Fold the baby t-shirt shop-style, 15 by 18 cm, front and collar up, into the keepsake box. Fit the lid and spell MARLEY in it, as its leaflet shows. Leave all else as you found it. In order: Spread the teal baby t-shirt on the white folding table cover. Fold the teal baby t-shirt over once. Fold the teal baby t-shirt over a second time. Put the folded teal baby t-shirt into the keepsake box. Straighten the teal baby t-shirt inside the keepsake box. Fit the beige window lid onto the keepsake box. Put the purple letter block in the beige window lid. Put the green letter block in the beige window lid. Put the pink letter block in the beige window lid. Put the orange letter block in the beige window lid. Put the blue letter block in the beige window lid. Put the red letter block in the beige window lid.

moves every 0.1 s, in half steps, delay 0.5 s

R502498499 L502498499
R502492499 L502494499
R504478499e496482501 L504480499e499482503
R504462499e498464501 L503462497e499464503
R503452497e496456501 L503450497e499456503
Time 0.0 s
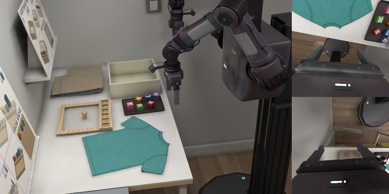C531 R537731769500600500521500402110e606642745 L521733626500600500479500598110e570620577

R503448497e496456500 L504448499e501458502
R502452499e496458501 L502454499e499460503
R502460499e497462503 L502460499e495462504
R502470499e496464506 L502472499e491464505
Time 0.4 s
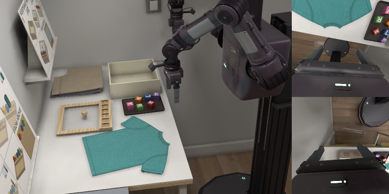C531 R537728769501600500521500402110e606641745 L521729626500600500479500598110e570619577

Re495478504 L502486499e491480505
hold
hold
hold
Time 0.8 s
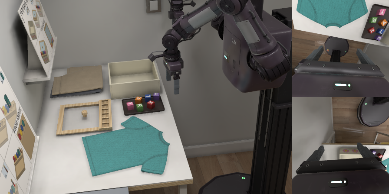C531 R537717769500600500521500402110e606631745 L521719626500600500479500598110e570609577

R503496497
hold
R498500490500494500500 L504500499500494500500
R495502482502488499496 L504502500500488500496
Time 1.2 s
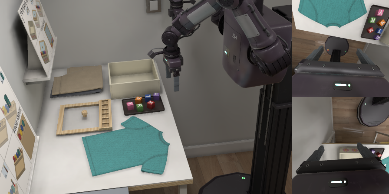C531 R537715769500600500521500402110e606626746 L521717626500600500479500598110e569604577

R492504473503484501500 L506504504500484500500
R490506468503480501493 L508506503501480502493
R489506461502476499500 L510508505501476502500
R488508458502472499496 L511510506500472500496
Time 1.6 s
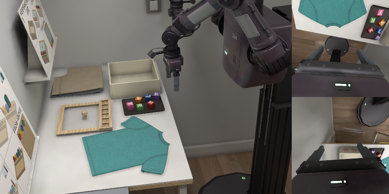C531 R537715769500600500521500402110e606626745 L521716626500600500478500598110e569604577

R483510451503468501500 L509510507500468500500
R480512448503466501496 L509510507500466500496
R479512446503466501500 L512512508500466500500
R481512445503464501496 L512512508500466500496
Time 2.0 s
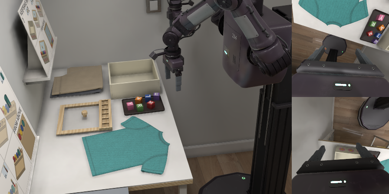C531 R534716763500600501534501406103e605626746 L522718627500600500465500594103e568605577

R481510445504464499500 L512512508500464500500
R481510445504466499496 L512510508501464502496
R479512446503466501500 L512510508500466500500
R479512446503464501497 L509510507500466500497
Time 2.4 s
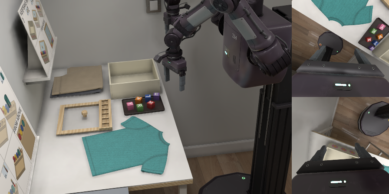C531 R530719752500600504556503417095e602627747 L524720629500600500443500582095e565607576

R481512445503464501500e458506508 L510512509502464499500
R481510445503466501496e454490496 L512512508501464502496
R481510445503466501500e451494495 L512510508501466502500
R481512445502464499496e448508503 L512510508500466500496
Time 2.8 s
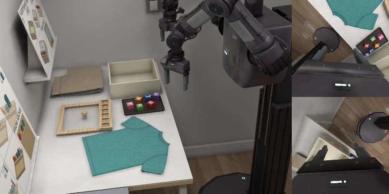C531 R525722741499600506576505435087e596628749 L526723631500600500423500564087e562610576

R481512445502464499500 L510512509500464500500
R480512448503466501496 L510512509500464500496
R479512446503466501500 L512510508500466500500
R479510446504464500496 L512510508500466500496
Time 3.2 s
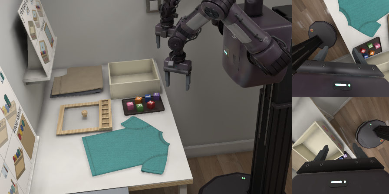C531 R520725729497600508591506458080e588628750 L528726634500600500409500541080e559612576

R481510445504464500500 L511512506500464500500
R481510445503466501496 L511512506501464502496
R479510446503466501500 L512510508501466502500e490512506
R479512446503464501496 L512510508502466499496e490512508
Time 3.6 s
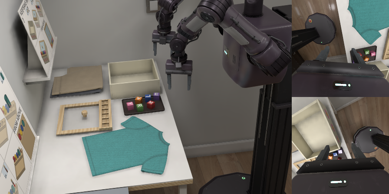C531 R515728717495599509599506484072e576631751 L530729636500600500401500515072e555616576

R480512443502464499500 L512512508502464499500
R480510443502464499496 L510512509500464500496
R479510446503464501500 L510510509500466500500
R479512446503466501496 L512510508500466500496
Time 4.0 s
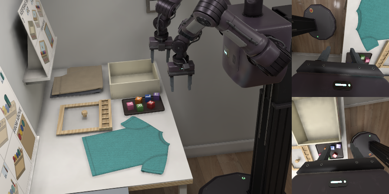C531 R510731706492599510599506511064e564632748 L531731638500600500401500488064e552619577

R481512445503466501500 L512512508501464502500
R480512443503464501496e454510464 L512512508501464502496
R481510445502464499500e453528477 L512510508500466500500
R481510445502466499496e455530477 L510510509500466500496
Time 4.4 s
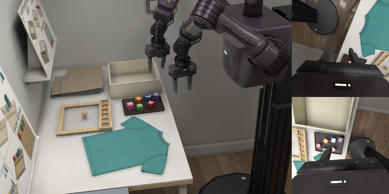C531 R505733694490599510592505538056e552626739 L533734640500600500408500462056e550622578

R479512446503466501500e457522467 L510512509500464500500
R479512446503464501497e459522466 L512512508500464500497
R481510445503464501500e463516461 L512510508500466500500
R481510445503466501496e467512459 L512512508500466500496
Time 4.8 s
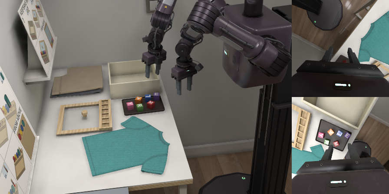C531 R500737682487599509579504561048e541625729 L535737642499600500421500439048e547626579

R482510449503468501500e470514460 L511512506500468500500
R484510453503470501500e472518466 L509508507500470500500
R487508460502474499500e478516470 L508506505500474500500
R489506466502478499497e481518479 L506506504501478502497
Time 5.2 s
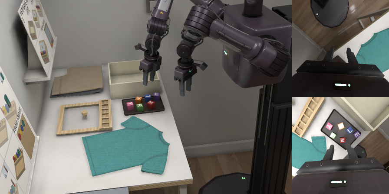C531 R495739670486599507560503580041e532630723 L537739644500600500440500420041e545630580

R492504473501482502500e483526489 L506506504501484502500
R494502479501488502500e485526495 L508504503500488500500
R498500488500494500500e490516497 L505500502500492500500
hold
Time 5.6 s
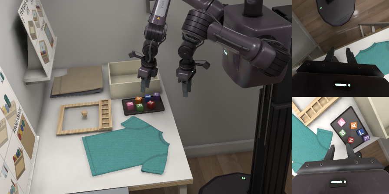C531 R490742660484598506539501592037e525633714 L539742646500600500461500408037e543633582

hold
L503500497
hold
hold
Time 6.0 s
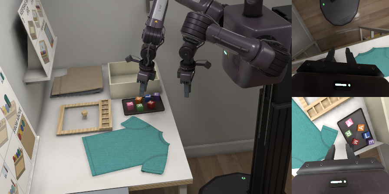C531 R488743654483598505528500596034e522637711 L540743647500600500472500404034e542635583

R503498497 L504498499
L505498496
hold
R504498499
hold
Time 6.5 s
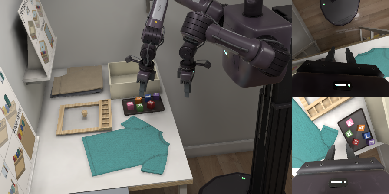C531 R488743654483598505527500596034e522638711 L540743647500600500473500404034e542635583

hold
hold
R503496501
R500492504
